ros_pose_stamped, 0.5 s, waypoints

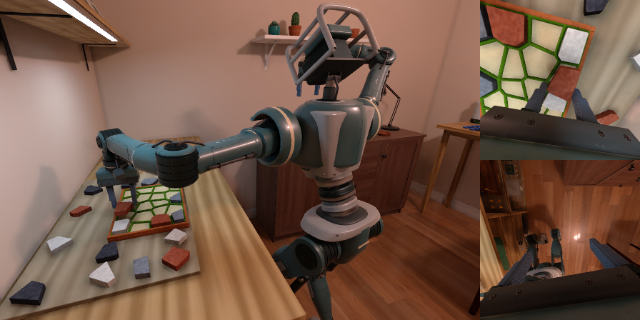R 340 -241 360, 0 0 -100, 0 -100 0, 110. L 264 638 71, 0 0 -100, 25 97 0, 48. Base. Camera -488 663 462, 80 -49 -36, -53 -85 -1
right_pose: {position: {x: 0.3397, y: -0.2408, z: 0.3603}, orientation: {x: -1.000, y: 0.000, z: 0.000, w: 0.000}}
right_gripper: {position: 0.1100}
left_pose: {position: {x: 0.2638, y: 0.6377, z: 0.0707}, orientation: {x: 0.126, y: 0.992, z: 0.000, w: 0.000}}
left_gripper: {position: 0.0483}
base: {forward: 0.0000, left: 0.0000, turn_left: 0.000}

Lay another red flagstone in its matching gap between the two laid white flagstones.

right_pose: {position: {x: 0.3398, y: -0.2410, z: 0.3602}, orientation: {x: -1.000, y: 0.000, z: 0.000, w: 0.000}}
left_pose: {position: {x: 0.2643, y: 0.6380, z: 0.0678}, orientation: {x: 0.125, y: 0.992, z: 0.001, w: -0.001}}
left_gripper: {position: 0.0405}
base: {forward: 0.0001, left: 0.0000, turn_left: 0.000}
